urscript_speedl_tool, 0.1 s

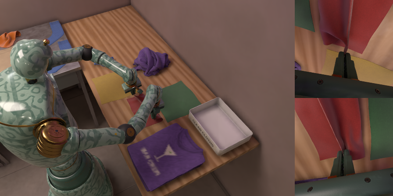R -1 1139 816, -3 100 -2, 88 4 47, 3. L -128 1132 1000, 0 97 24, -89 11 -45, 3. Base. Camera 1984, -3 77 64, 100 3 0

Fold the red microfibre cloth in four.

speedl(in_tool([-0.005, -0.029, 0.024, 0.47, 0.00, -0.01]), a=5) # right
rq_move(244) # right
speedl(in_tool([0.001, 0.051, 0.010, -0.24, 0.01, -0.02]), a=5) # left
rq_move(244) # left
set_base([0.000, 0.000, 0.00])
